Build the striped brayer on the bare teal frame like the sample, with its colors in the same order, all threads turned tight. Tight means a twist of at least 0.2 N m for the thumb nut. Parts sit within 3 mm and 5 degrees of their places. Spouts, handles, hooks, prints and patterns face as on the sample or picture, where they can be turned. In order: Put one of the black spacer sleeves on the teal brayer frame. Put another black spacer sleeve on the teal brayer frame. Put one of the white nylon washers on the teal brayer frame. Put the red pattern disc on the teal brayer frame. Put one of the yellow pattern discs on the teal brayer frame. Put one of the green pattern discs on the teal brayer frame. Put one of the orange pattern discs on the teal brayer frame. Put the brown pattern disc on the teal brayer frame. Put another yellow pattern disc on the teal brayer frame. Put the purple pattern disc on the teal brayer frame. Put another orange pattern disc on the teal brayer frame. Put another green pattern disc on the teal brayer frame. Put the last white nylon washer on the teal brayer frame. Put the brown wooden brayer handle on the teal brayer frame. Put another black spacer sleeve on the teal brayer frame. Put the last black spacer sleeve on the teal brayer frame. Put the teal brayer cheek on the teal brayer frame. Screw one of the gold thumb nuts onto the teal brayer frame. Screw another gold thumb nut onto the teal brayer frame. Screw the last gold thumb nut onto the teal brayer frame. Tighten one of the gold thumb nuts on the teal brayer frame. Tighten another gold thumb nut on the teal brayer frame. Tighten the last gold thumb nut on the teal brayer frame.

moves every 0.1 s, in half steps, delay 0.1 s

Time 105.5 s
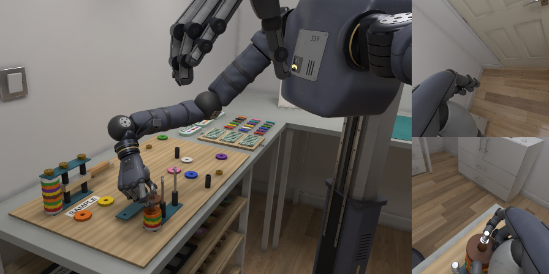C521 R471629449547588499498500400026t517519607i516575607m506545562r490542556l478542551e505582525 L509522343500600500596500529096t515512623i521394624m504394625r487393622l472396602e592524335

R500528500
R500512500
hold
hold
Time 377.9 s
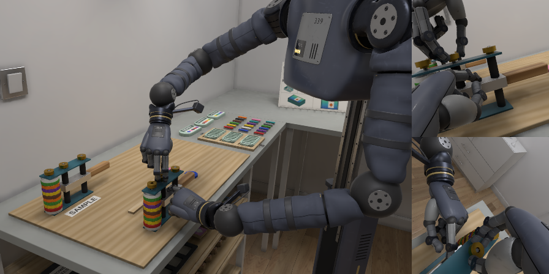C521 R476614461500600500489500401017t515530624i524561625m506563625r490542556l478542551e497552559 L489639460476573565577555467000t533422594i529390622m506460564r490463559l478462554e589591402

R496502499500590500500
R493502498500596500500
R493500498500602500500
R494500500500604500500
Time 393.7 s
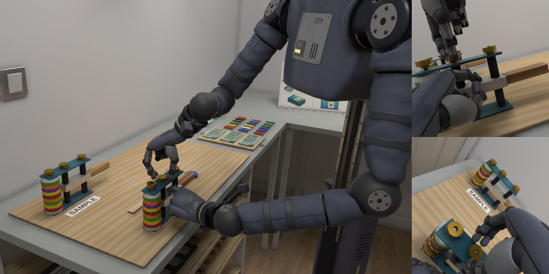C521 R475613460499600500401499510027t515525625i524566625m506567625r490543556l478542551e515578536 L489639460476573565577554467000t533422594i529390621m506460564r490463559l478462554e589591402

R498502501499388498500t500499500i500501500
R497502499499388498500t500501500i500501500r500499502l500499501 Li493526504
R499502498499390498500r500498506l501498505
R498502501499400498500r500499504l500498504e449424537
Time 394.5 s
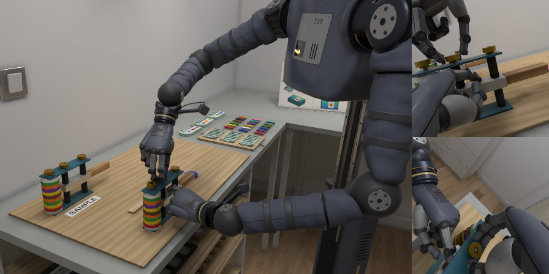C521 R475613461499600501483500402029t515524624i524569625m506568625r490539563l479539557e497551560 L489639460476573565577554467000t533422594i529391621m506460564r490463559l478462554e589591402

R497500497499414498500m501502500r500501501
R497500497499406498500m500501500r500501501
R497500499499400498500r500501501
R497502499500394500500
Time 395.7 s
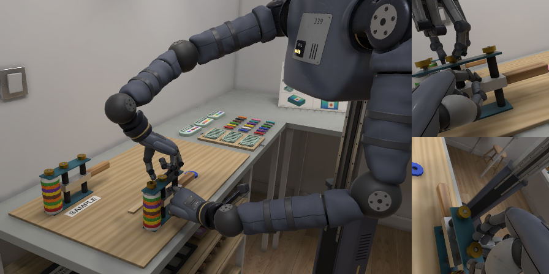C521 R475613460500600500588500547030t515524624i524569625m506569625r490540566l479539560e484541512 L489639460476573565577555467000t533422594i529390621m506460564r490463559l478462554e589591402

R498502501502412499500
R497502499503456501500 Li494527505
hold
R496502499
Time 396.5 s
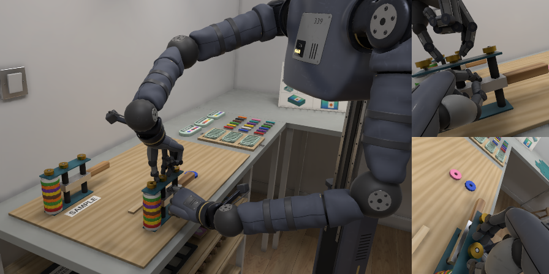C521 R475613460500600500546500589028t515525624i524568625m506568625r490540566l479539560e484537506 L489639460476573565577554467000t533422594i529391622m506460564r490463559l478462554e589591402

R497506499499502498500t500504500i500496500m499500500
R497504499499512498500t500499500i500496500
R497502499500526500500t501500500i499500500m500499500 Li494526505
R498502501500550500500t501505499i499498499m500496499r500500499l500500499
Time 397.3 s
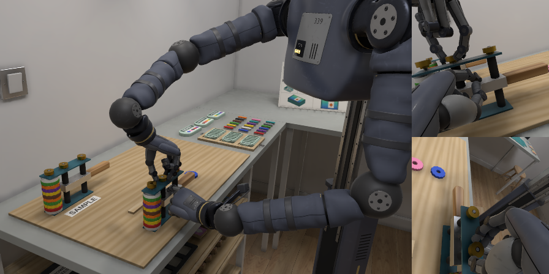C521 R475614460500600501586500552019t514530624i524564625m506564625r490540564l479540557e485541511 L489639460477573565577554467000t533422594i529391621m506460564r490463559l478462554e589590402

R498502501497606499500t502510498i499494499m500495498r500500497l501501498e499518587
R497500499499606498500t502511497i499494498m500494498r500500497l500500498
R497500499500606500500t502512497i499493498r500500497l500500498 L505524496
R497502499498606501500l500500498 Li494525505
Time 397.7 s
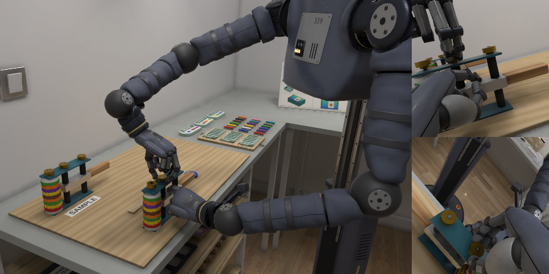C521 R475614460500600500597500477019t514530624i524564626m506564625r490540560l479540554e485545528 L489639460477573564577554467000t533422594i529391621m506460564r490463559l478462554e589590402

R496502499498606501500r500501498l500501498e521506603
R496500499498604501500t502512496
R497500499500598500500
R497502499497594499500r499501499l500501499e531510563
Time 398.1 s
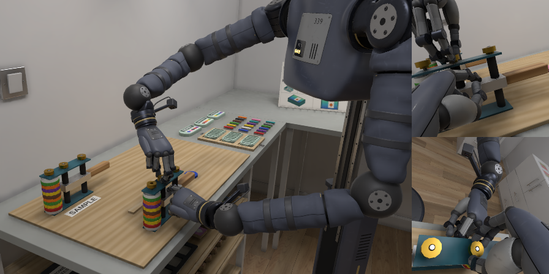C521 R475614461499600501553501416018t515530624i524564625m506563625r491541558l479541552e489547548 L489639460477573564577554467000t533422594i529391621m506460564r490463559l478462554e589591402

R497500497497588499500e545538550
R497500499500586500500e551552535
R497502499500588500500r500502499
R497502497500588500500 Li494525506
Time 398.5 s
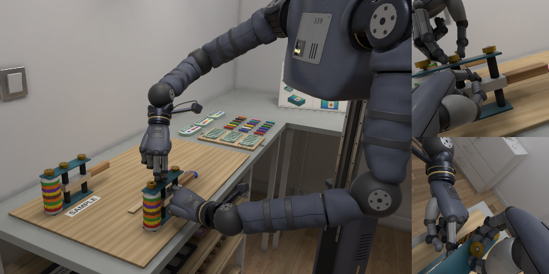C521 R475614461500600500491500400018t515530624i524563625m506563625r490541557l478542551e498553559 L489639460477573564577554467000t533422594i529391621m506460564r490463559l478462554e589590402

R495500498500592500500
R495500498500600500500
R495500498501606502500 Li494525505
R495500498501608502500 Li494524505
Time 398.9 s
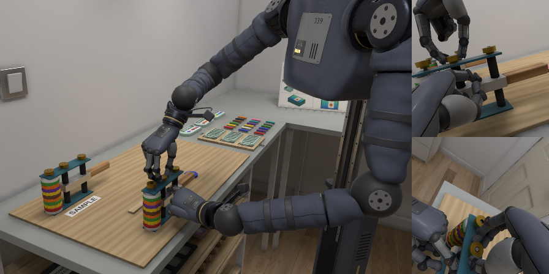C521 R475614461501600500438500421018t515530624i524563625m506563625r490543556l478542551e507565558 L489639460477573564577554467000t533422594i529390622m506460564r490463559l478462554e589590402

R495500498500608500500
R493500498502608499500e534552397
R495500498502600499500
R495500498503582501500 Li494523505
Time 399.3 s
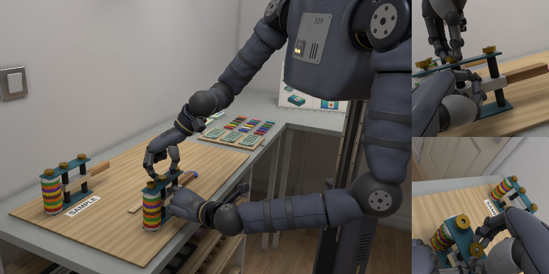C521 R475614461500600499400500497018t515529624i524562625m506562625r490543556l478542551e517578540 L489639460477573564577554467000t533422594i529390622m506460564r490463559l478462554e589590402

R496500499504556501500
R496500499504528499500
hold
Li494523504
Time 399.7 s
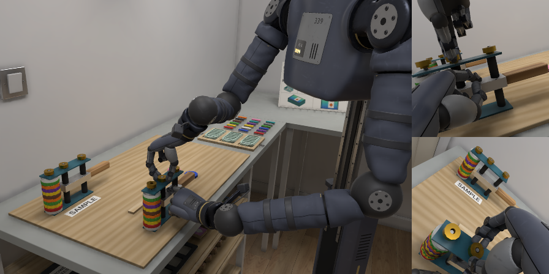C521 R475614460500600499408500539018t514529624i523562625m506562625r490543556l478542551e521582527 L489639460477573564577554467000t533422594i529390622m506460564r490463559l478462554e589590402

hold
Rt501509498i500497499m500498499
R496500499502496499500t500502500i500499500m500499500
R496498499502490499500t500499500i500501500m500501500 Li494524505
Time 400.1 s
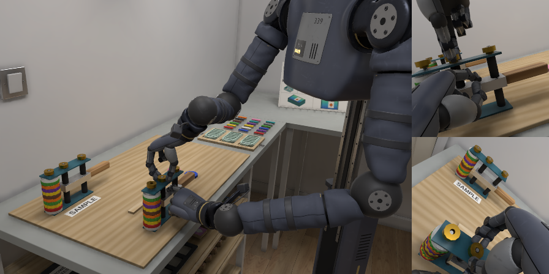C521 R475614460500600500408500540019t514528624i524562625m506562625r490543556l478542551e521582527 L489639460477573564577554467000t533422594i529390621m506460564r490463559l478462554e589590402

R496496499502476499500t500498500i500503500m500503500e483490525
R496496499501454497500t500497500i500504500m500504500
R497498499499422498500
R498500501500400500500m500502500
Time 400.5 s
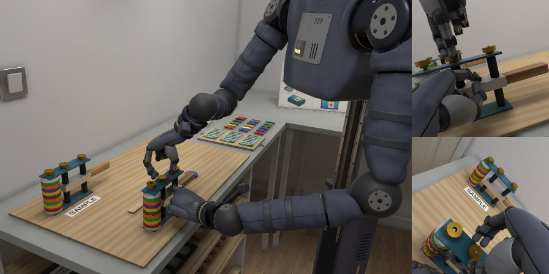C521 R475613460500600500401500516026t514525624i524565625m506566625r490543556l478542551e518580532 L489639460477573564577554467000t533422594i529390621m506460564r490463559l478462554e589590402

R501502502500390500500t501501500i500502500m500502500r500499502l500500502e461446605
R500502500499388498500t501501500i500502500m500502500r500498506l500499503
R498502501499388498500i500502500r500499504l501498506
R497502499499392498500m500501500l500499504
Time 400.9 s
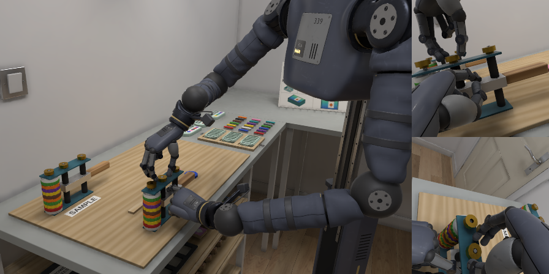C521 R475613460500600500420500441028t514525624i524568625m506568625r490541560l478541554e511570552 L489639460477573564577554467000t533422594i529390621m506460564r490463559l478462554e589591402

R497502499499400498500r500498504l500500503e445422532
R498502501499406498500l500500502 Li494524506
R496502501499412498500
R496502499499416498500r500500502
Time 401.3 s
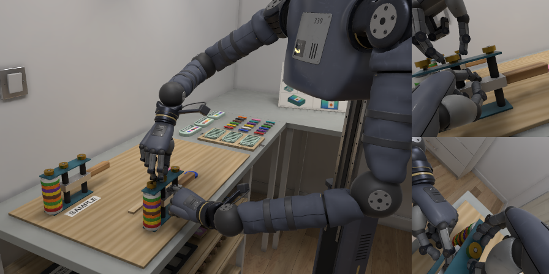C521 R475613461500600501479501402029t515525624i524568625m506568625r490539564l478540558e500555560 L489639460477573564577554467000t533422594i529390621m506460564r490463559l478462554e589590402

R495502498499418498500l500499501
R497502499500412500500r500501501
R497500499500406500500
R497500499499398498500l501500501
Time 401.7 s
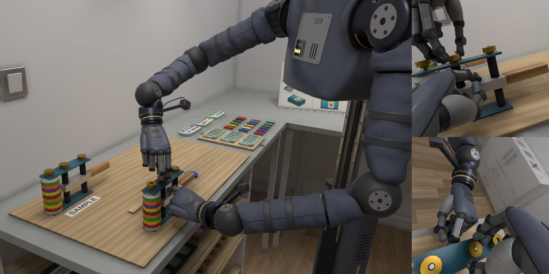C521 R475613461499600501540501408029t515525624i524568625m506569625r490540566l478539559e493549554 L489639460477573564577554467000t533422594i529390621m506460564r490463559l478462554e589590402

R497500499499392498500
R499500498500388500500 Li494524505
R499502498502388499500e477476392
R497502499502388499500e479466393
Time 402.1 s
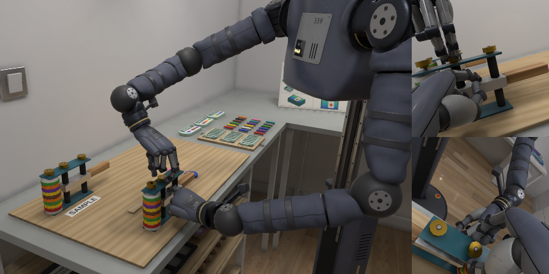C521 R475613460500600499593500464029t515525624i524568625m506569625r490540566l479539560e488548535 L489639460477573564577554467000t533422594i529390621m506460564r490463559l478462554e589590402

R496500499503388501500 Li494525505
R496502501501390502500
R498502501501390502500e500474428
R498502501503388501500 Li493524504
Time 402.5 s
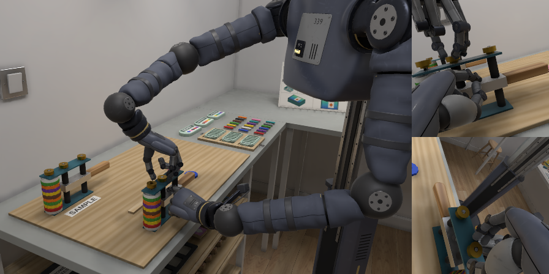C521 R475613460500600499591500542029t515525624i524568625m506569625r490540566l479539560e485543515 L489639460477573564577554467000t533422594i529390621m506460564r490463559l478462554e589591402

R496502499503390501500
R497502499502426499500
R498500501500470500500
R496502501500494500500
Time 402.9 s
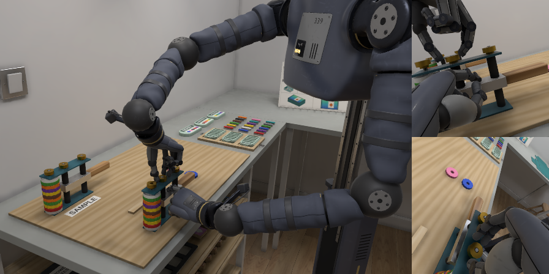C521 R475613460500600500548500588029t515525624i524568625m506569625r490540566l479539560e485539506 L489639460477573564577554467000t533422594i529390621m506460564r490463559l478462554e589590402

Li494525505
hold
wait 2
R500502500
hold
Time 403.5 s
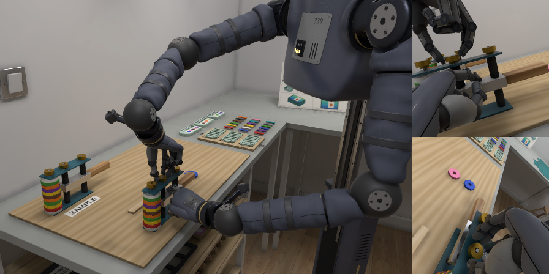C521 R475613460500600500547500588029t515525624i524568625m506569625r490540566l479539560e485538506 L489639460477573564577554467000t533422594i529390621m506460564r490463559l478462554e589590402

hold
hold
R497504499t500505500i500495500m500496500
R499508498 Li494525506
R499506498500502500500t500505500i500495500m500495500
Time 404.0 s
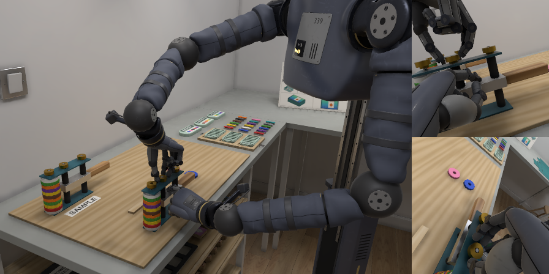C521 R475614460500600500547500588024t515527624i524566625m506567625r490540566l479539560e485539506 L489639460477573564577554467000t533422594i529390621m506460564r490463559l478462554e589590402

R497502499500506500500t500499500i500495500m500495500 Li494525506
R498502501500518500500t500499500i500499500m500498500
R498502501500534500500t501506499i499498499m500498499l500500499 Li494524505
R497502499500560500500t501513497i499497499m500497498r500500497l500500497
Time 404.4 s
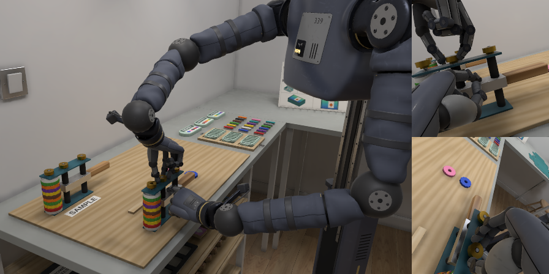C521 R475614460500600500555500583021t515527625i524563626m506564626r490540566l479539560e485539506 L489639460477573564577554467000t533422594i529390622m506460564r490463559l478462554e589590402

R497502499500582500500t502516495i499494498m500494497e497512529
R498502501499594498500t501514496r500500497l501500497
R498502501497596499500i499492498m500493497r500500497l501501498
R498500501498596501500r500500497l501501498
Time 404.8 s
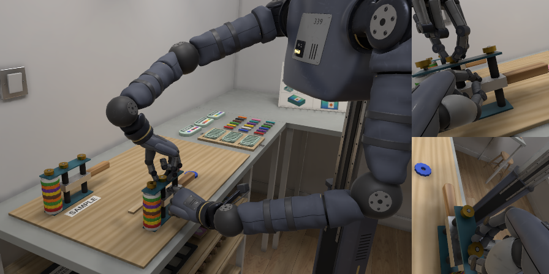C521 R475614460500600500593500537018t515531624i524563625m506564625r490540562l479539556e485542512 L489639460477573564577554467000t533422594i529390622m506460564r490463559l478462554e589591402

R498500501500594500500r500500497l500500498e502514578
R497502499500594500500
R497502499500596500500t503514496i498494498r500501497l500500498
R497500499498596501500e517514596 Li494523504
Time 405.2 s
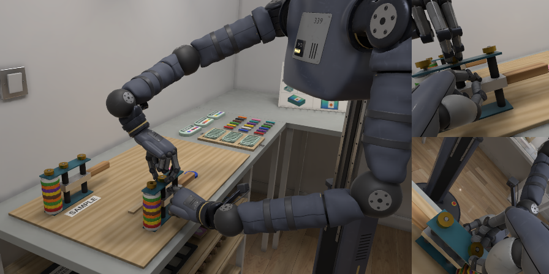C521 R475614460499600501595501469017t514530624i524562625m506563625r490540559l479540554e486546528 L489639460477573564577554467000t533422594i529390622m506460564r490463559l478462554e589590402

R497500499497596499500
R497502499499596498500r499501499l500501498
R497500499500592500500e520496576
R497500499498580501500
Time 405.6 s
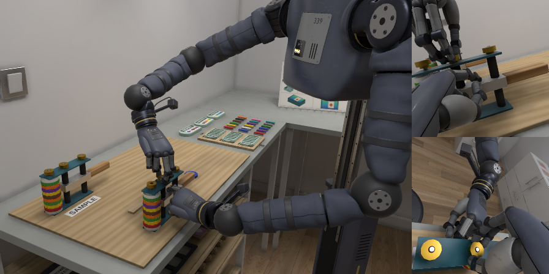C521 R475614460500600501552501415018t515530624i524562625m506563625r490541557l479541552e490549546 L489639460477573564577554467000t533422594i529390621m506460564r490463559l478462554e589591402

R497500499498562501500i499493498r500501499l500501499
R497500499499536498500
hold
R497500497500502500500
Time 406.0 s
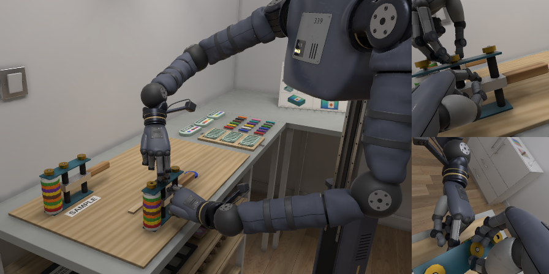C521 R475614460500600500518500402018t515530624i524562625m506563625r490542556l478542551e493548556 L489639460477573564577554467000t533422594i529390621m506460564r490463559l478462554e589590402

hold
R497500499 L504524499
Rt502511497i499495498m500495498r500501500 Li494523505
R497500499500498500500t501504499i500498499m500498499r500501500
R497500499500494500500t500499500i500501500m500501500r500499500
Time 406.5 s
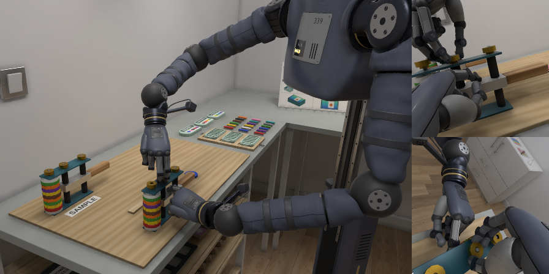C521 R475614460500600500518500402018t515530624i524562625m506563625r490542556l478542551e493548556 L489639460477573564577554467000t533422594i529390621m506460564r490463559l478462554e589590402

R497496499500482500500t500498500i500502500m500502500r500499500
R497494499500464500500t500497500i500504500m500503500
R497498499500434500500t500497500i500504500m500504500 Li493523506
R496502499502408499500m500502500
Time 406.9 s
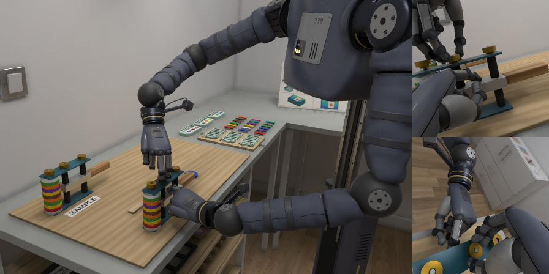C521 R475613460499600500531500405023t515527624i524565625m507565625r490542556l478542550e492548554 L489639460477573564577554467000t533422594i529390621m506460564r490463559l478462554e589590402

R497502499501396497500i500502500m500501500r500499504l501498502
R497500499501394497500m500501500l501498505e474488403
R498502501500394500500i499501500r500498504l500499504 Li494523505
R496502501500402500500r500499505l500499502 L504524499
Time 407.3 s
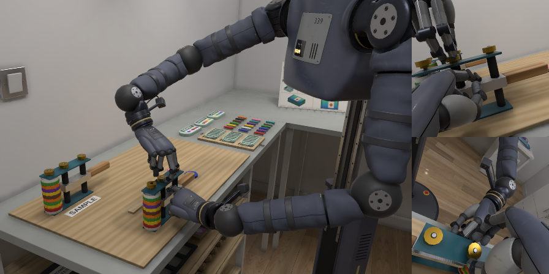C521 R475613460500600500586500448028t515525624i525568625m507568625r490541559l479540553e487547537 L489639460476573565577554467000t533422594i529390622m506460564r490463559l478462554e589591402

R496502501502438499500l500499504
R496500501503476501500r500501503
Rr500500502l500500503
Rr500500502
